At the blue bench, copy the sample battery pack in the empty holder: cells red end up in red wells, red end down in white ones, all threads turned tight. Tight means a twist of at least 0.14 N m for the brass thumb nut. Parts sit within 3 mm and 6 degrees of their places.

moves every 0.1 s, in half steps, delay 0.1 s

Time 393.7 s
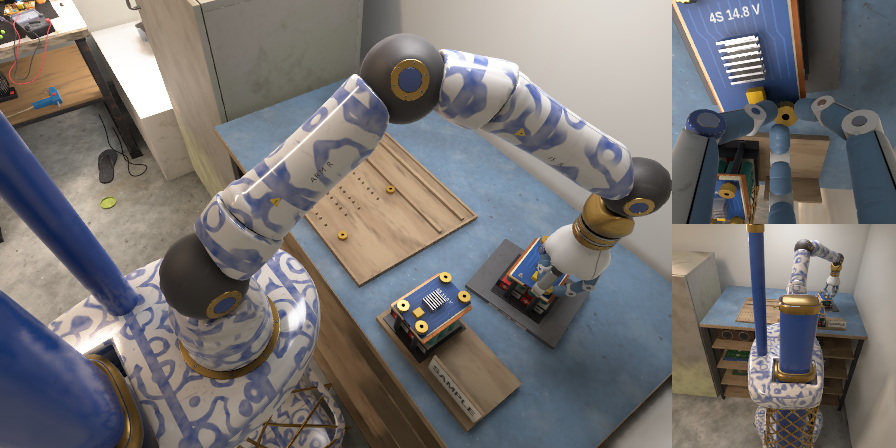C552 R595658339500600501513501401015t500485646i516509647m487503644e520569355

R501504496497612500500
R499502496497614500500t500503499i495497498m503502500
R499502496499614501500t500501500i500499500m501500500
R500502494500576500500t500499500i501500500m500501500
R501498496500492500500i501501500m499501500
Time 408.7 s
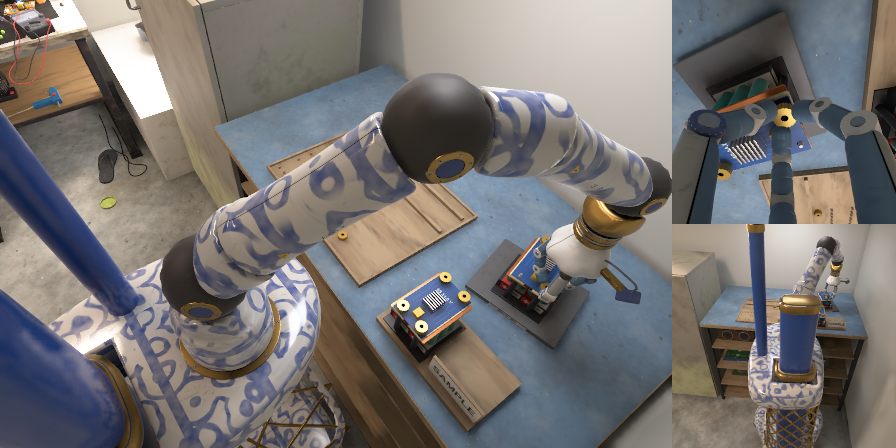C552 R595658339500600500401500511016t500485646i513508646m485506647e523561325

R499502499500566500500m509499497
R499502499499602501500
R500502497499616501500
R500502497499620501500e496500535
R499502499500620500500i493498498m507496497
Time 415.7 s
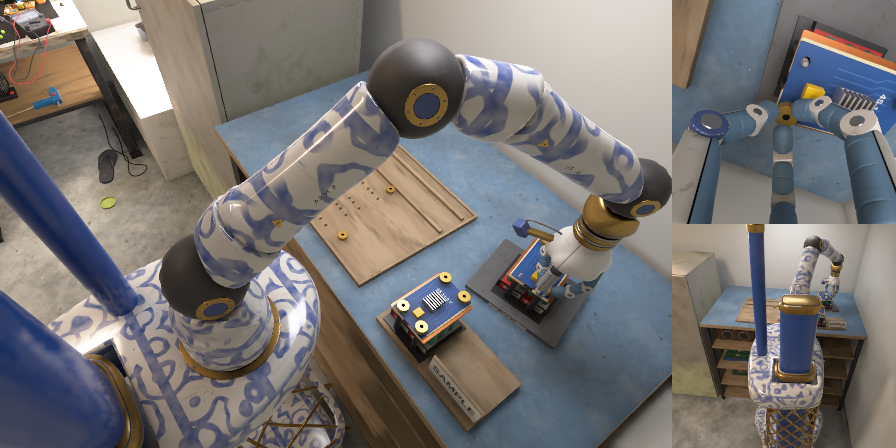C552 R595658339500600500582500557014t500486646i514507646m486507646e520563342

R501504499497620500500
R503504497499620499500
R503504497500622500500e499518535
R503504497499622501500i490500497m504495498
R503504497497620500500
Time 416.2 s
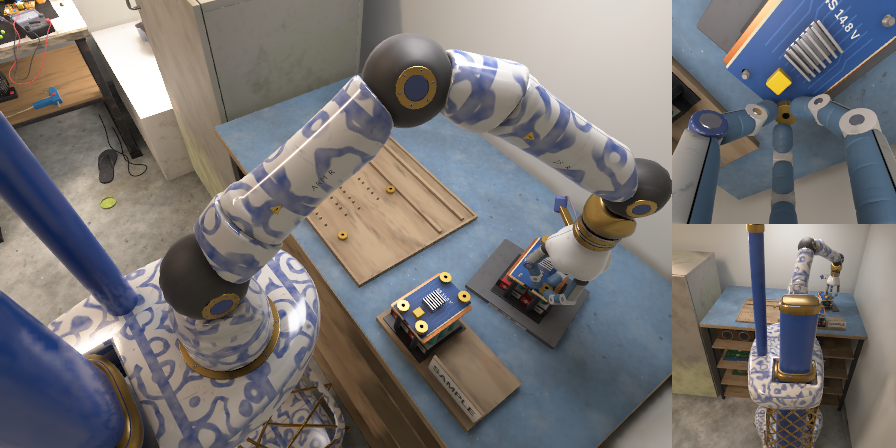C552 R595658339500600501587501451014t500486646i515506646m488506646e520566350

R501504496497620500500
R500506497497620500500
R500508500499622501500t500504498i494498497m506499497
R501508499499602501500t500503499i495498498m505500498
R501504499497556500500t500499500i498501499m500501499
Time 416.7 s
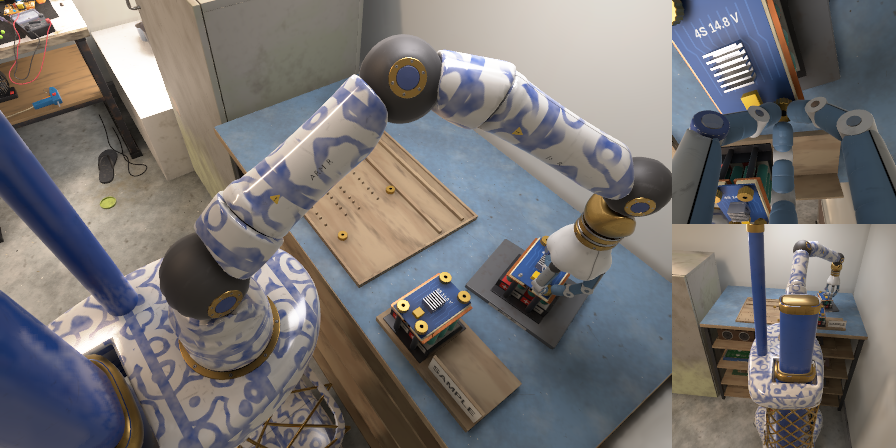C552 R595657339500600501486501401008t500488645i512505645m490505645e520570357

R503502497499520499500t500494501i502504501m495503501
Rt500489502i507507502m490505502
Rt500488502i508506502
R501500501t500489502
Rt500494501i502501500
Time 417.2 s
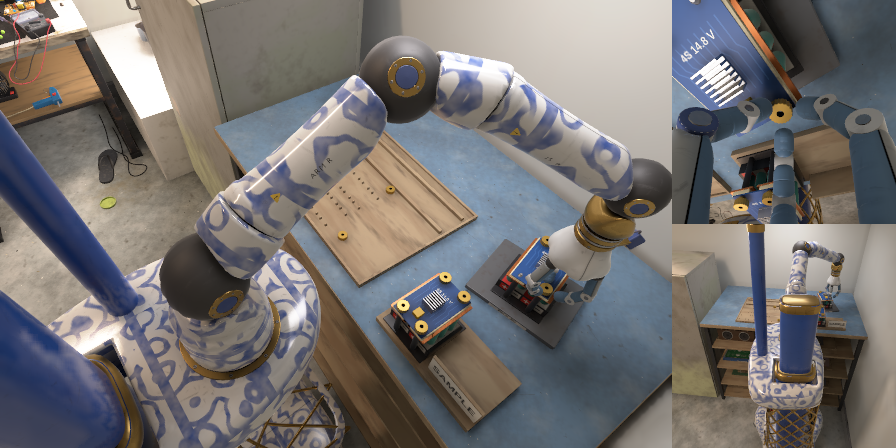C552 R595658338500600500471500404027t500478646i519510647m482510647e519571358

Rt500500501
R501502499t500502500
R500508500
R500512500
R500510500
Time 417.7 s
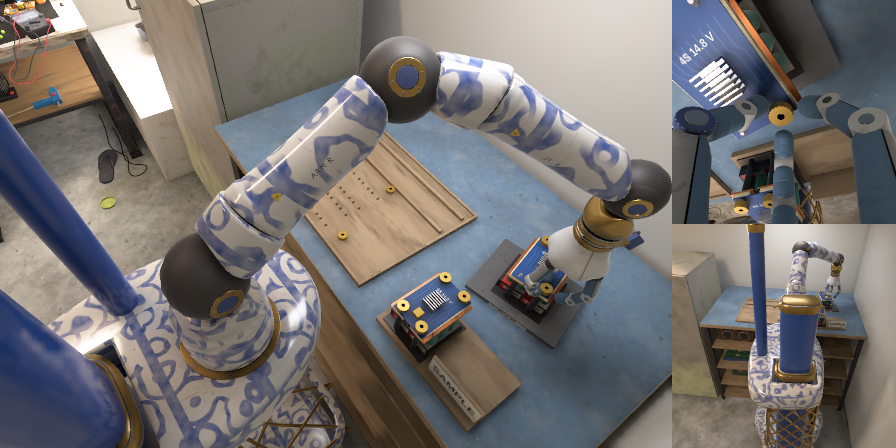C552 R595658338500600500471500404029t500477647i519511647m481511647e519571359

R500508500
hold
hold
Rt500505500i496498500m504498500
Rm505497500
Rt500505500i496498500m505497500
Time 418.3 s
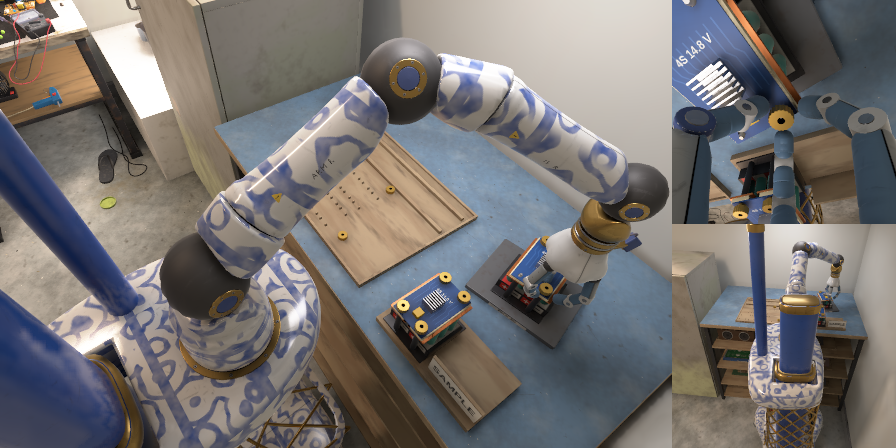C552 R595660339500600501471501404027t500478647i519511647m481511647e520572359

Rt500500499i496498500m505497500
Ri496498500m505497500
Ri495498500m501500499
Rt500503500i497499499m504498498
Rt500508497i492495495m510495494
Rt500513495i486492491m516491491
Rm516491491
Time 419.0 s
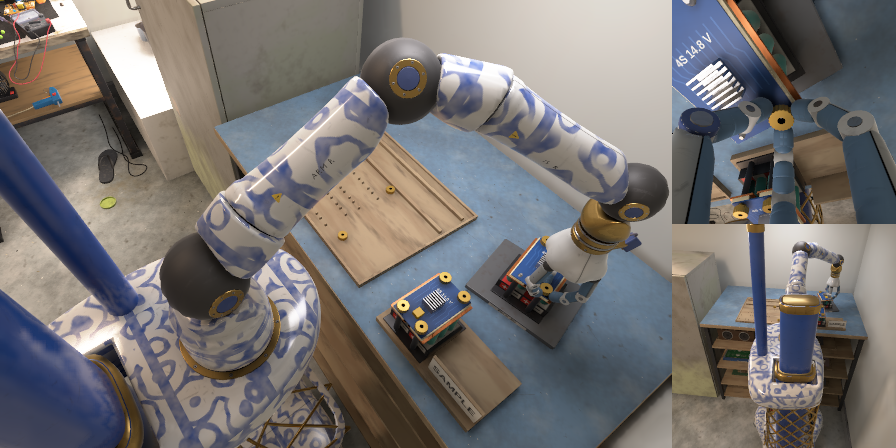C552 R595660339500600500471501404018t500481646i513508647m486507647e520572359

R500500500499516501500t500509497i489494494m513493493
R496500501499556501500t500510496i487493493m515492492
R497500503499590501500t500509497i488495494m513492493e498520525
R499502504499602501500t500510496i485494492m512490493
R500502503499590501500t500511495i482495490m511488492
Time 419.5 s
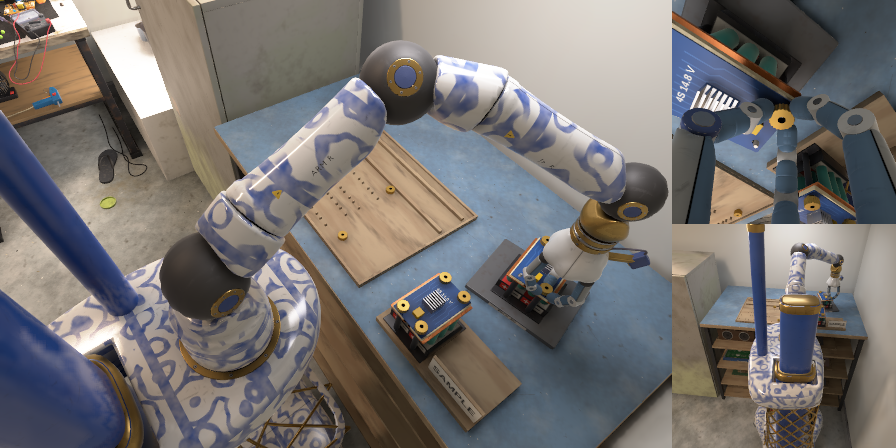C552 R595660339500600500438500422016t500482646i515505647m490509646e520574361

R501502501500558500500t500511495i480495489m510485492
R501502499500532500500i479496489m507483492
R501500499500520500500i479497489m507482492
R501500501499516501500
R501500501499512501500m507481492
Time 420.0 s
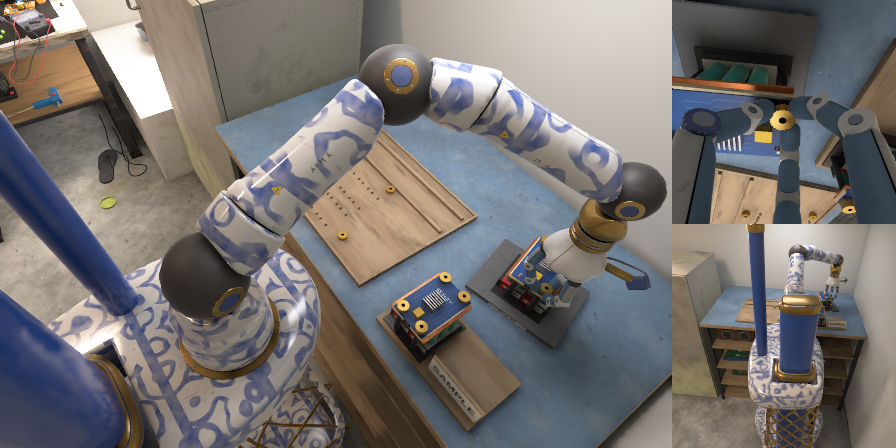C552 R595660339500600501407500463015t500483646i515505646m492511646e520577364

R501500499500510500500
R501500499500508500500i480497490m506480491
R503502500500506500500
hold
R501500501
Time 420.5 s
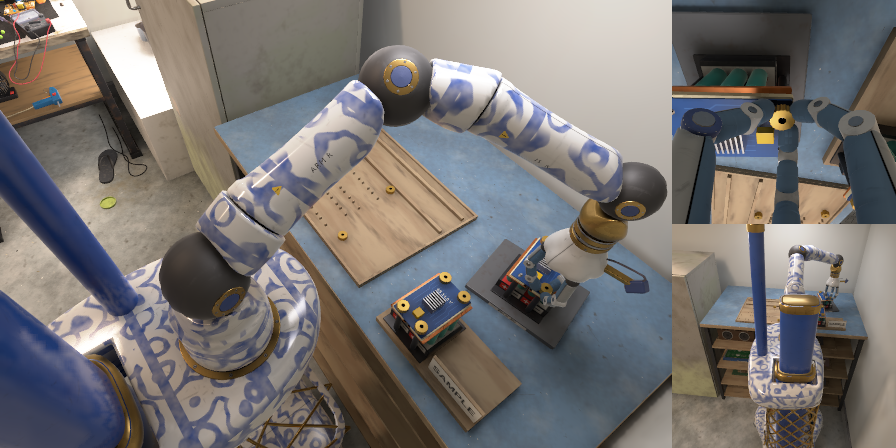C552 R595660339500600501405500470015t500483646i513507646m491510646e520577365

hold
hold
Rt501507497i489497495m507491495
Rt500501499i498499499m501498499
Rt500499500i501500500m499500500
Rt500498500i501501500m498500500
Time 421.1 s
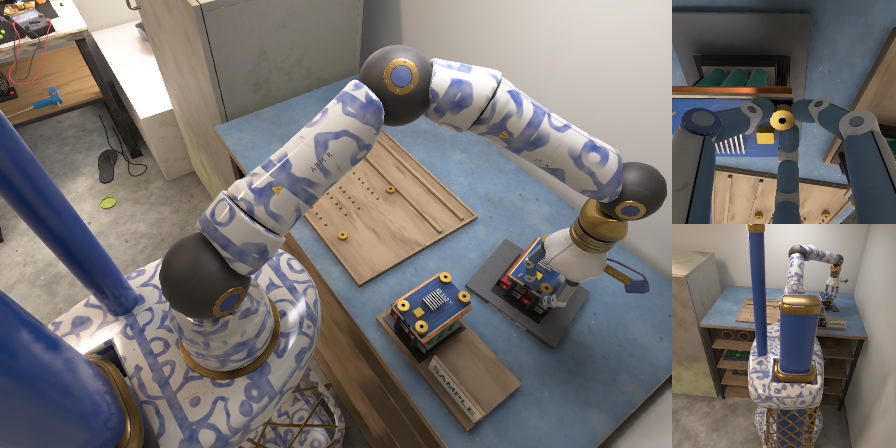C552 R595660339500600500404500470017t500482646i514508646m491511646e520577365

Rt500498500i501501500m497500500
Rt500497500i501501500m497500500
Ri501501499
Rm498500500
R501502499500488500500
R501502496500454500500t500499500
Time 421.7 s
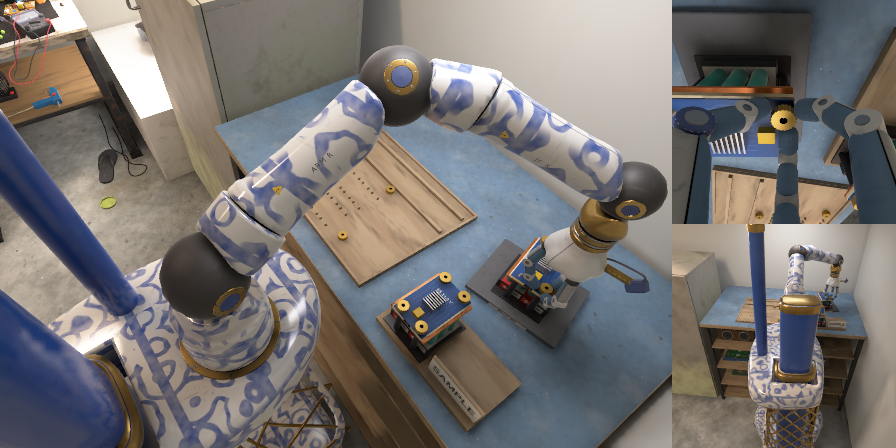C552 R595660339500600500404500470022t500479646i516509646m488512646e520577365

R500500494500424500500m499500500e501490487
R500500497500414500500
R501500499500414500500
R500500500501416499500t500499501
R500500500503428500500t500502501i498499501m501496501
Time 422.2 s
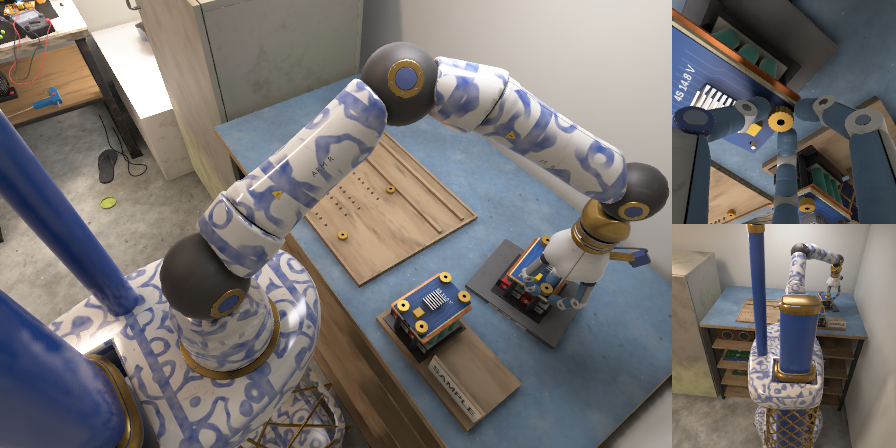C552 R595660338500600500441500419023t500478645i516509645m486512646e520574361

R500500500500460500500t500503501
Rt500504501i497498501m502496501
Rt500504500i496498500m500499500
Rt500500499i496498500
Rt500502499i498499499m503497498
Rt500507497i493496496m510493495
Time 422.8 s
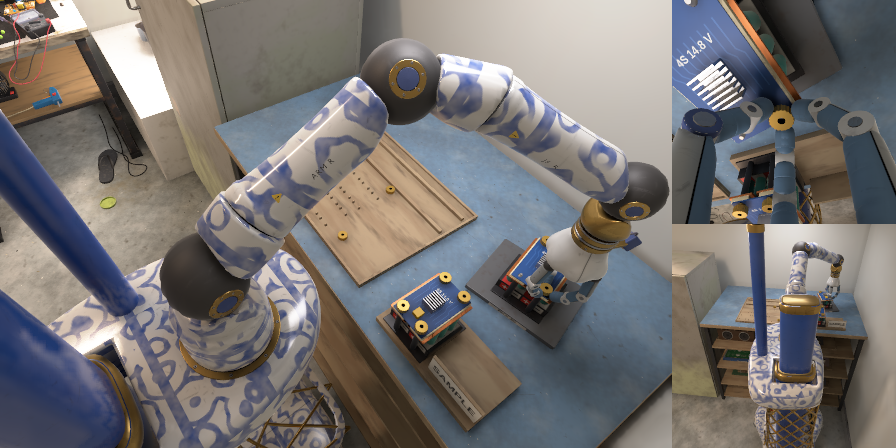C552 R595660339500600500471500404018t500481647i513508647m486509647e520572359

Rt500512495i487492492m515490491
R497502500500512500500t500514494i484491490m517489490
R496502501500540500500i485491491
R497500503499562501500m515489491
R497500503499570501500m513488491e500518523
R499502501500564500500i481494490m511486492
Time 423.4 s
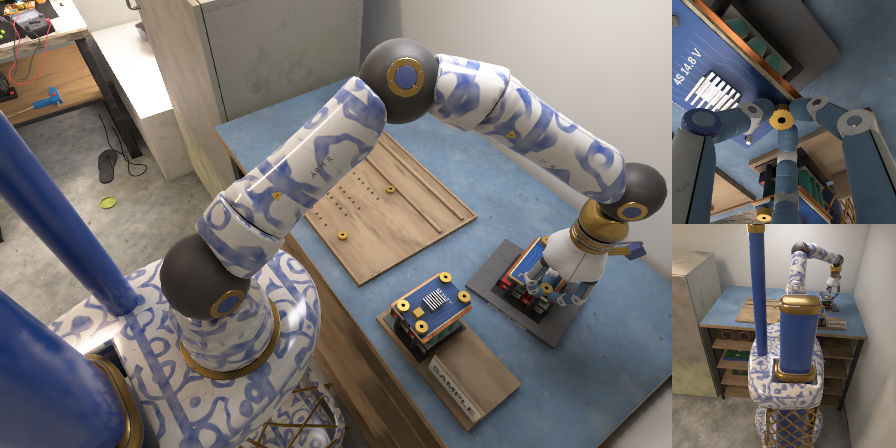C552 R595660339501600500453501412015t500482646i514506646m490510646e519573360

R500502500500544500500i479496490m508484492
R499502501500528503500
R499502501500520503500i481499491m507481492
R500502503500518500500
R499502504500514500500i480500491m506479491
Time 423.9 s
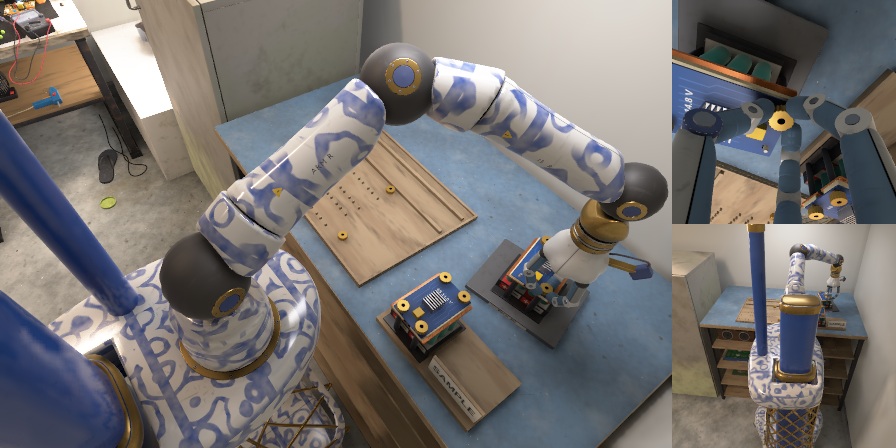C552 R595660339500600500421500439015t500482646i514503646m493512646e520576363

R499502504500508500500
R499502504499508501500t501513494i480502491m506477491
hold
R499502504501504501500t501513494i479503491
hold
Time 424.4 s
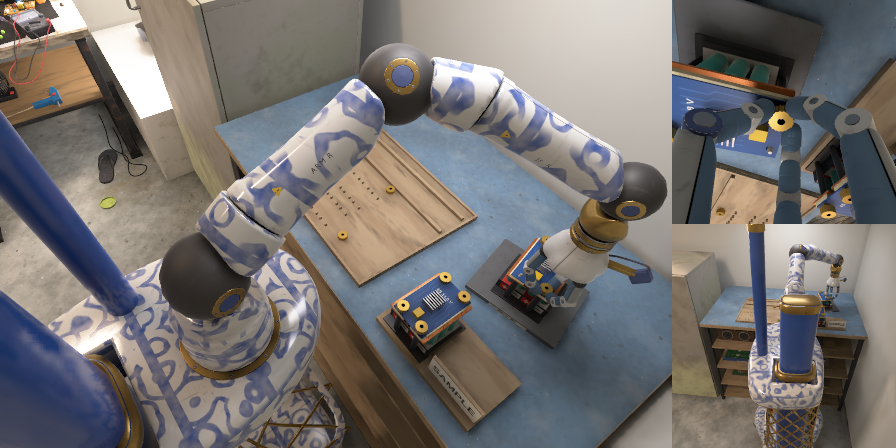C552 R595660339500600500415500448015t500483646i514503646m492512646e520576364

hold
Rt501513494i479504490
Rt501508497i489498495m507488495
R499500504t500501499i498500499m501497499
Rt500499500i501500500m499500500
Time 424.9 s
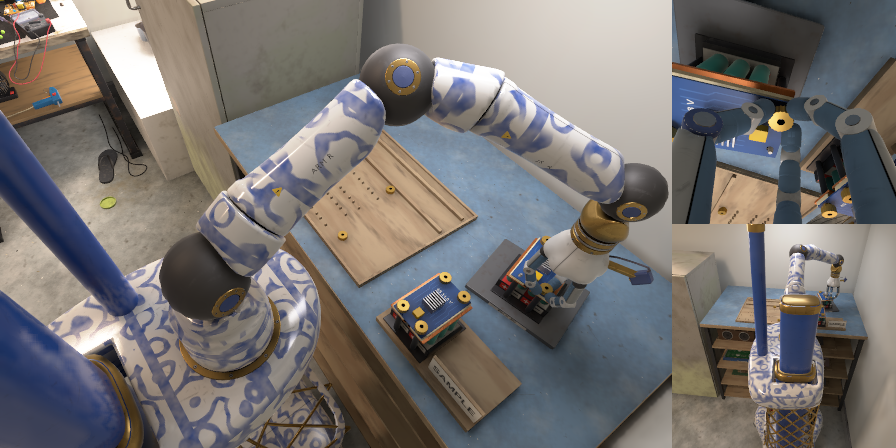C552 R595660339500600500414500448015t500483646i513503646m492513646e520576364

Rt500498500i501501500m498500500
Rt500498500i500502500m497500500
Rt500497500i501502500m497500500
Rt500495500i502503499m496501500
Rm495501500
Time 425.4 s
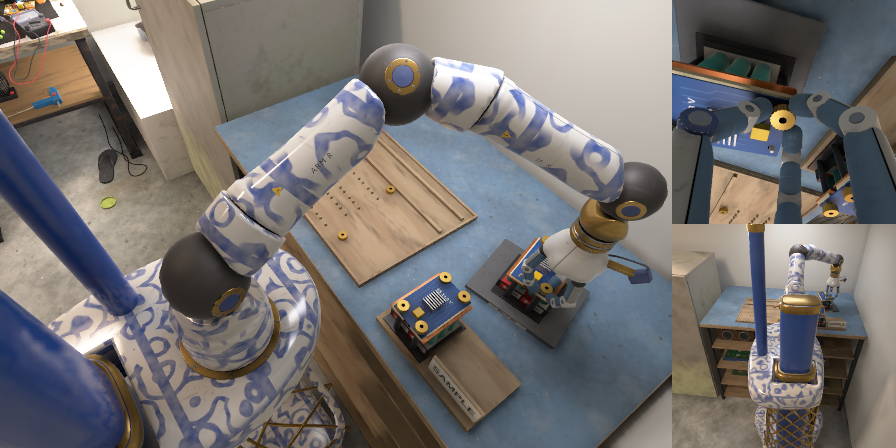C552 R595660339500600501414500449021t500480646i517504646m490514646e520576364

Rt500496500i501503499
Ri500501500
Rm498500500
Rt500501501i501504501m494496500
R500490500t500499501i500504501m496498500
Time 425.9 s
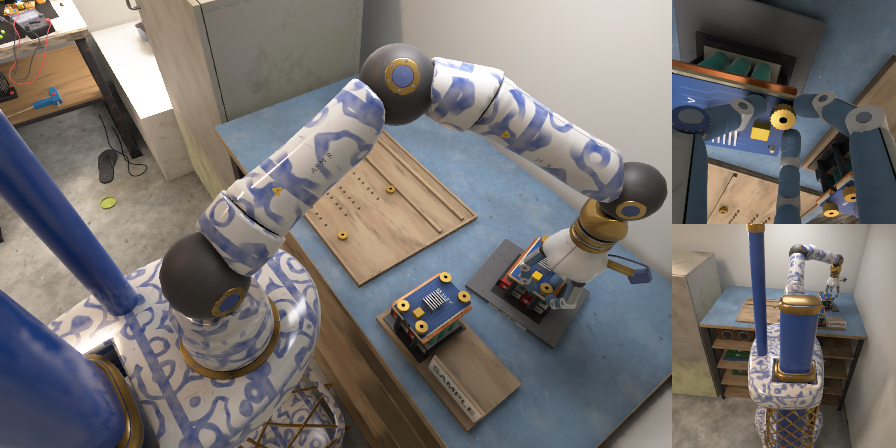C552 R595660339500600501414500449028t500475646i519507646m485516646e520576364

R500466500t500499501i501504501m495497501
R489456511500486500500i502503501
R465472542500450500500i503502500m497500500
R446492570500418500500
R439498580500406500500e440462525
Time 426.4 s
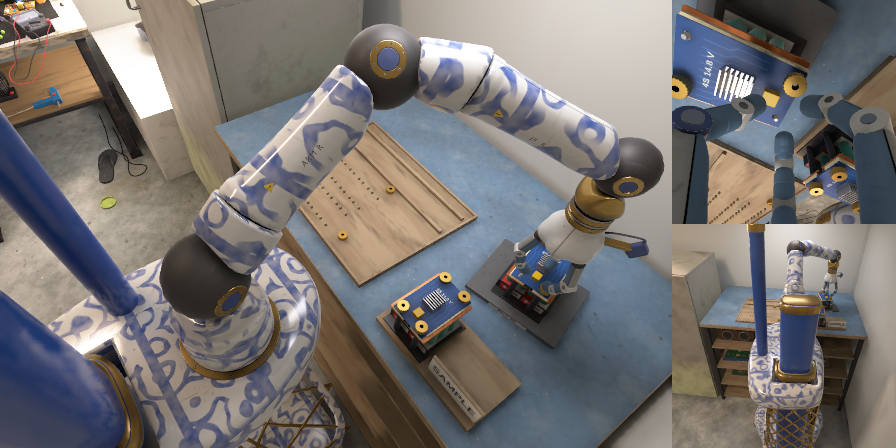C552 R592653343500600501424501435033t500475647i520512647m480512647e515570364

R436498580500406500500
R436500580500406500500
R436500580500404503500
R438498579500404503500
R438498579501406501500
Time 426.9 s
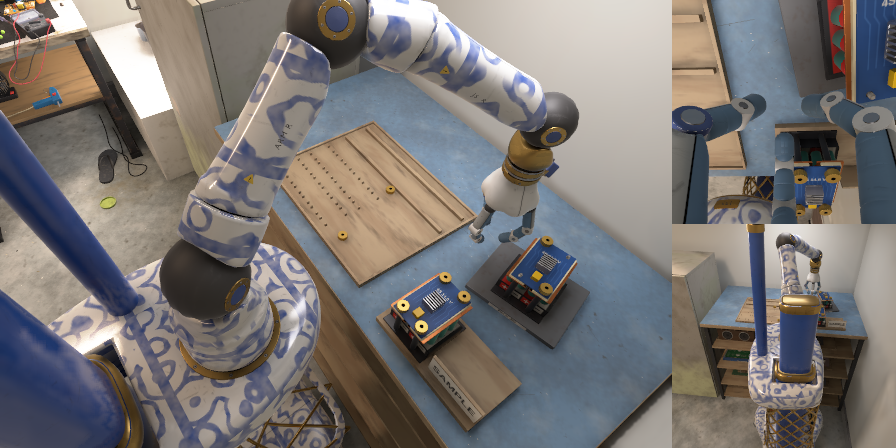C552 R573653368500600500513500401035t500475647i522513646m478513646e499560368

R436498580501406501500
R438500582501406501500
R438500582501406501500e465484502
R438498579501406501500
R438498579500406500500
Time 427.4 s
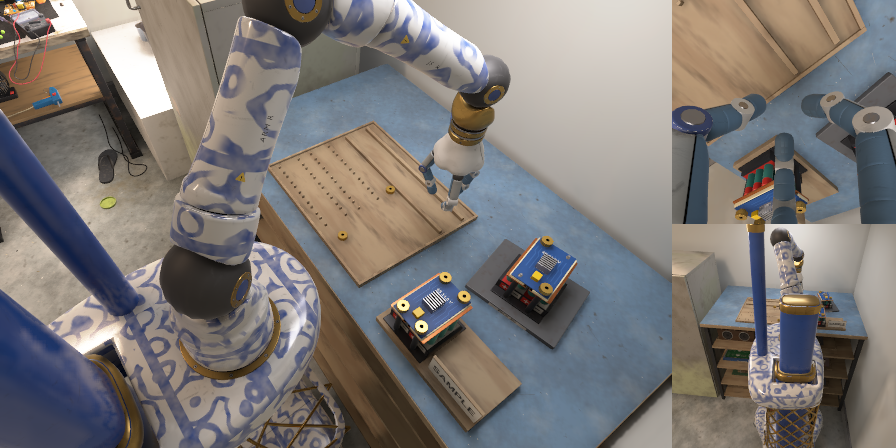C552 R558653388500600500581500441035t500475647i522513646m478513646e487553368

R440500579500406500500
R440500579501406501500
R442506574501410501500
R449522564501416501500
R461542549501432501500
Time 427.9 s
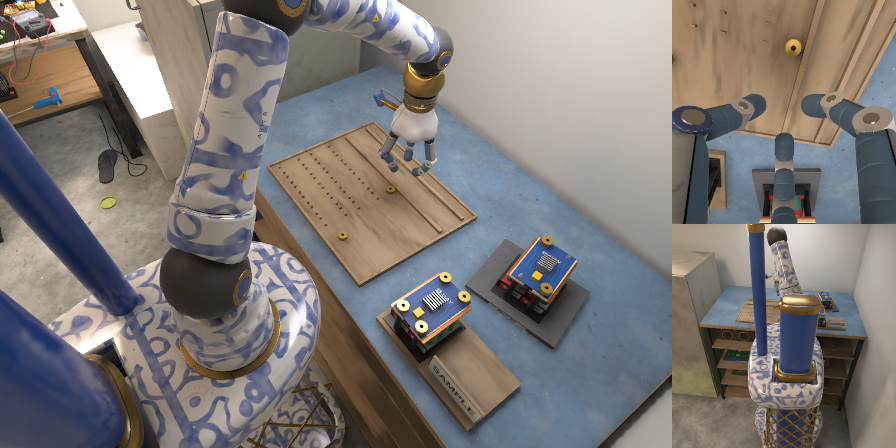C552 R541653409501600500597500526035t500475647i522513646m478513646e482551368

R476562530501466501500
R488572516
R494574506
R499560501
R500530500
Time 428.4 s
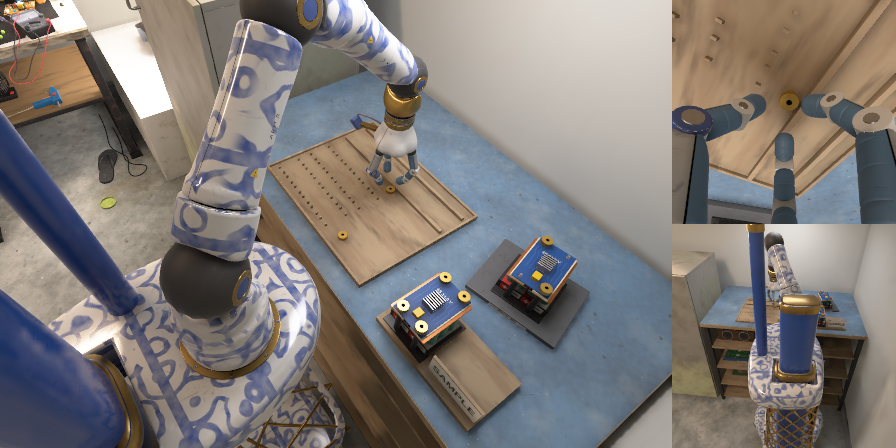C552 R535672418500600500584500554035t500475647i522513646m478513646e485558376

hold
hold
R501498499500498500500
hold
hold
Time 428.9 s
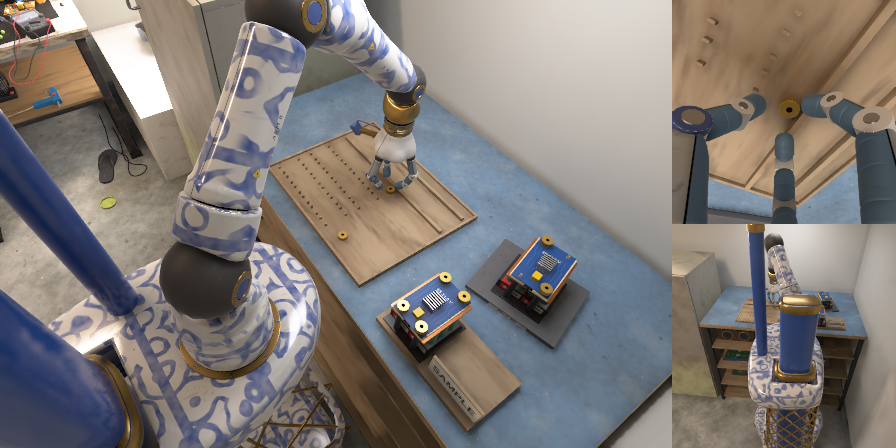C552 R535674417500600500584500555035t500475647i522513646m478513646e486560377

hold
R501514499
R501528496
R501530496e502516513
R501524499t500503499i498499500m501499500
R500516500t500506499i493496500m506496500
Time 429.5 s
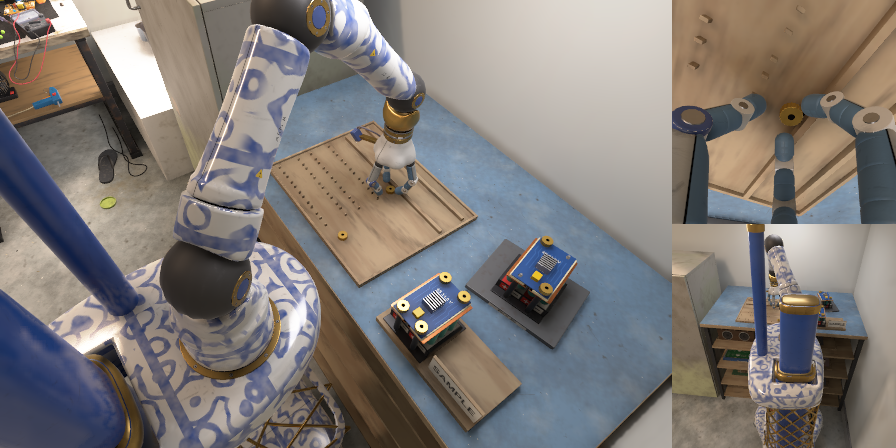C552 R535678417500600500584500555035t500475647i522513646m478513646e487562378

R501514501t500505500i496498500m503498500
R503514503i496498500m504498500
R503514503i496498500m504498500
Rt500504500
Ri500500499m499500500
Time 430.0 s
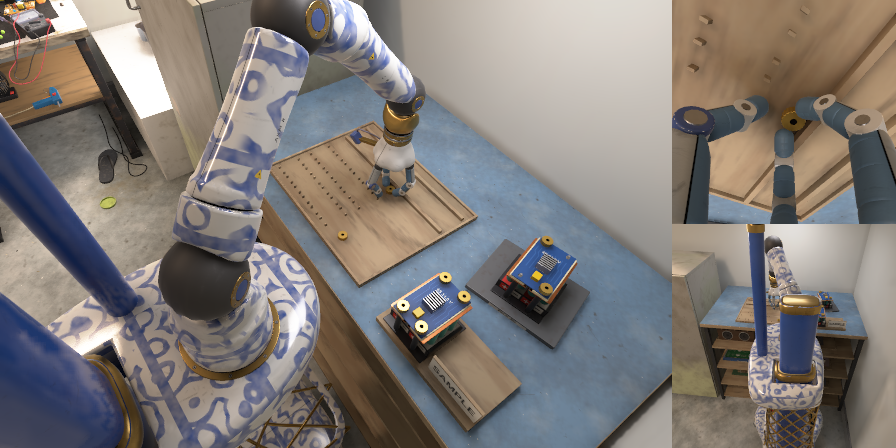C552 R535680416499600499584501555027t500477646i517510647m482510646e487563379

Rt500505500i501500499
Rt500504501i500501500
Rt500504500
Rt500505500i500501500
Rt500506500
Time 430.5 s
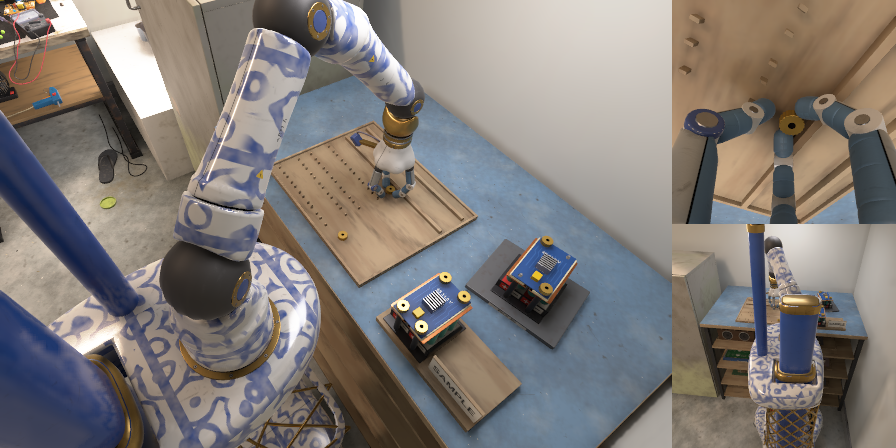C552 R535681417500600500584500555022t500483647i517509646m482510646e487564380

Rt500505500
Rt500505500
Rt500505500
Rt500505500
Rt500501499i499499499m502500499
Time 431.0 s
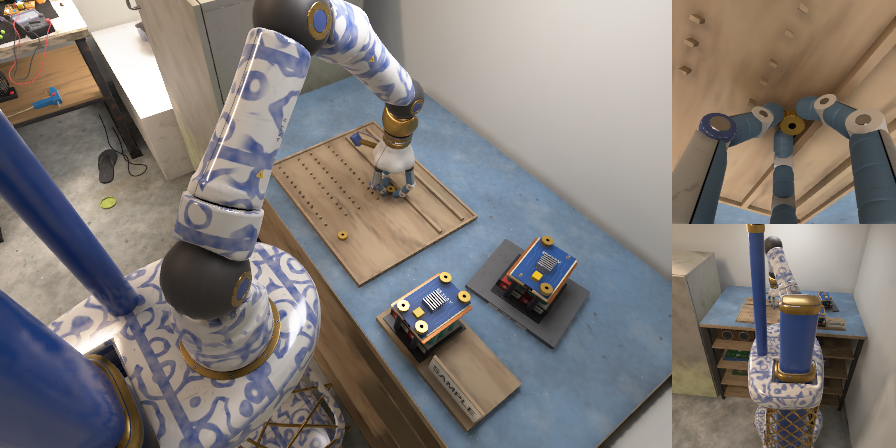C552 R535681417500600500584500555018t500491647i517510646m482510646e487564380

Rt500503498i494497498m506497498
hold
Rt500503498
Rm505498498
hold
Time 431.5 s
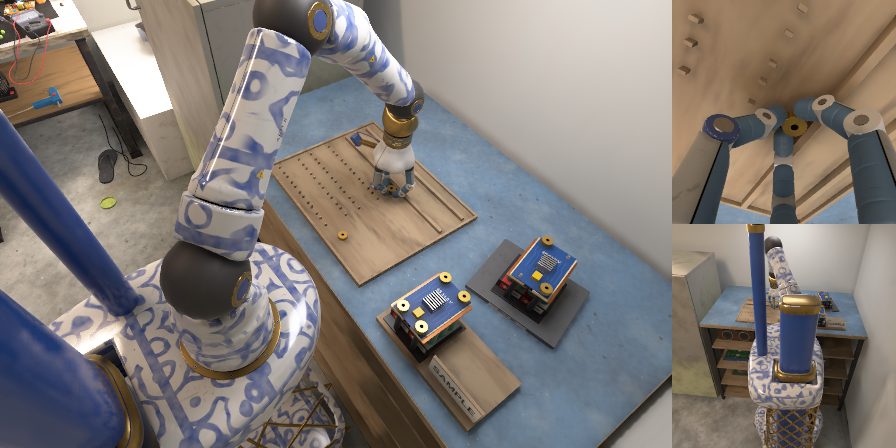C552 R535681417500600500584500555013t500494646i516509646m483509646e487564380

Rt500502499
Rt500503498i494497497m507497497
R500498500t500504498i493496497
R500494500m508496497
hold
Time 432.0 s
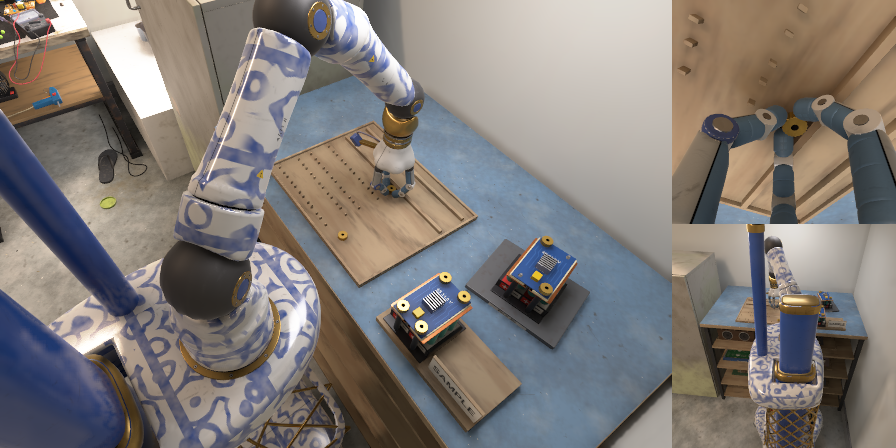C552 R535681417500600500584500555013t500494645i516509646m483509646e487564380

R499498499
R491500492
R484500488i492497497m508497497
R487500490
hold
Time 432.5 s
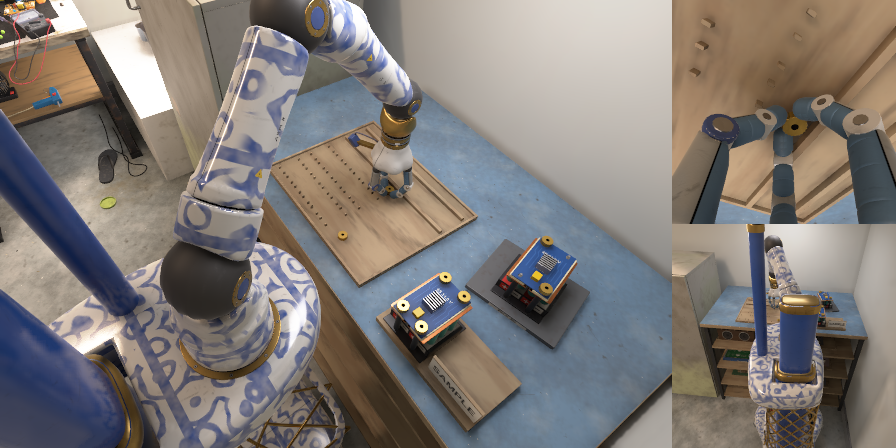C552 R534681416500600500584500555012t500494645i516508646m484509646e486562379

R499502499
R500504500t500503499i494498497m506498497
Rt500501499i498499499m502499499
Rt500499500i501500500m499500500
Rt500499500i501501500m499501500
